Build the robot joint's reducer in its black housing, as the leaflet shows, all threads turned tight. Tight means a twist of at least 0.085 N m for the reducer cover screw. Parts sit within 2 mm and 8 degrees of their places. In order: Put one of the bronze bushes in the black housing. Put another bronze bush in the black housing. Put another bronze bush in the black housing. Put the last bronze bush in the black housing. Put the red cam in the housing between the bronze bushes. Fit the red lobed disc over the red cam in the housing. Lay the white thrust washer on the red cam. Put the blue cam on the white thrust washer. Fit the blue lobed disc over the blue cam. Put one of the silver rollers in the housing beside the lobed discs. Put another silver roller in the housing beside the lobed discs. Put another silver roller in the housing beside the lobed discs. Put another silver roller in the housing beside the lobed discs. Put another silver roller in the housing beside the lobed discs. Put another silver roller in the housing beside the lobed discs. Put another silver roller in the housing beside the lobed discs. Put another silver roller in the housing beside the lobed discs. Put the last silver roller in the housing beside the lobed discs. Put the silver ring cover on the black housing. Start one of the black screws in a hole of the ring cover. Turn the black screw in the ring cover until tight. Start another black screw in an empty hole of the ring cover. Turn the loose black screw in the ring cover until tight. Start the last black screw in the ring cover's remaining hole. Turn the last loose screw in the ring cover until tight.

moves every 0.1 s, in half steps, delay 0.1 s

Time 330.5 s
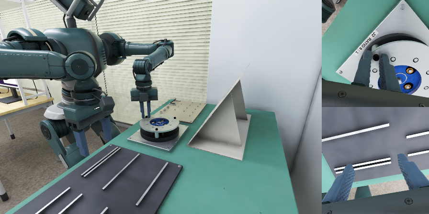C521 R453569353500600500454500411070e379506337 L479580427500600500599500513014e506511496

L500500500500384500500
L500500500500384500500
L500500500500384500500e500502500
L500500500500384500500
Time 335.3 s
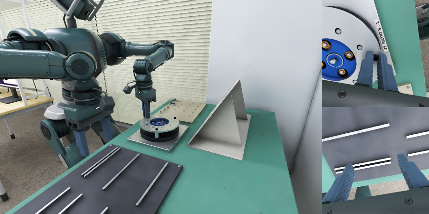C521 R453569353500600500454500411070e379507337 L480580427500600501459499591008e506513496

L497500495500616502500
L496500497500616502500
L496500497498616502500
L496500497500616502500
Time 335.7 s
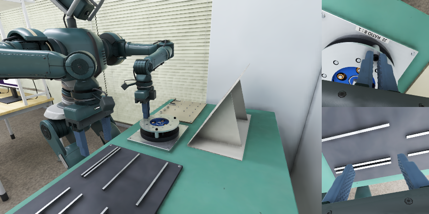C521 R453569353500600500454500411070e379507337 L480580427500600501540500592008e506512496

L496500497500616502500e500488498
L498500498500616500500
L498500500500614500500
L498500500500602500510
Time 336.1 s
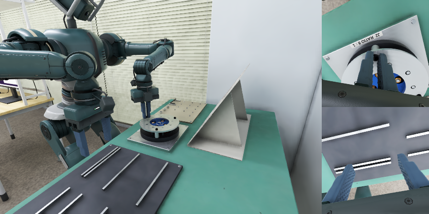C521 R453569353500600500454500411070e379507337 L479580427500600500595500533008e506511495

L498500500500524500506
L500500500500438500500
L500500500500394500500
L502500500500384500500
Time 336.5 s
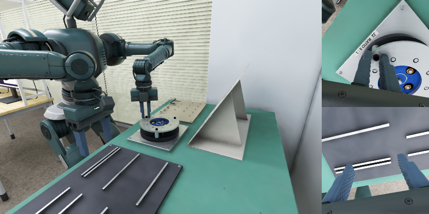C521 R453569353500600500454500411070e379507337 L479580427500600500599500512014e506511495

L500500500500384500500
L500500500500384500500
L500500500500384500500
L500500500500384500500
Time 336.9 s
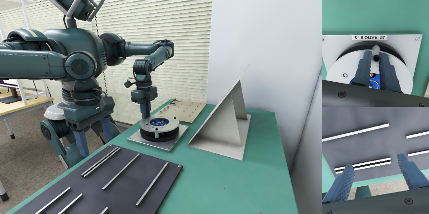C521 R453569353500600500454500411070e379507337 L479580427500600500566500575014e506512496

L500500500500384500500e500496500
L500500500500384500500
L500500500500384498500
L500502500500384500500
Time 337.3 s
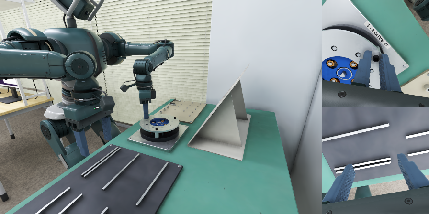C521 R453569353500600500454500411070e379506337 L479580427499600500479500598014e506512496

L500500500500384500500
L500500500500384500500
L500500500500384498500
L500500500500384498500
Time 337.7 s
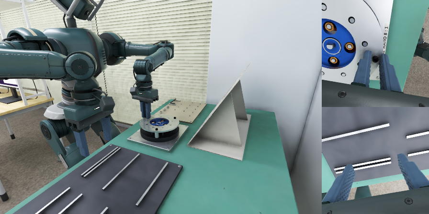C521 R453569353500600500454500411070e379507337 L479580427499600500419499559014e506514496

L500500500500386500500
L500500500500384500500
L500500500500384500500
L500500500500384500500e500500500
